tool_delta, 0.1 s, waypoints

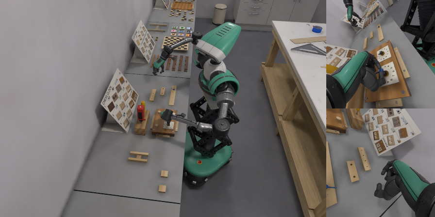R -32 1161 1676, -1 100 1, -81 0 -58, 16, tips 17 25 107, 17 69 108, 6 43 74, -10 41 66, -22 39 60. L 42 1222 1176, -1 100 8, 5 8 -100, 2, tips 18 -34 106, 18 -58 108, 6 -44 69, -10 -41 62, -22 -40 56. Base. Camera 2155, 0 68 73, 100 -1 0

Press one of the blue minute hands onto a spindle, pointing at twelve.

R500500500500500500499t500500500i500500500m500501499r500500499l500500500 L498501502500496500498t500499500i500503499m500500501r500501500l500500500 B500500500
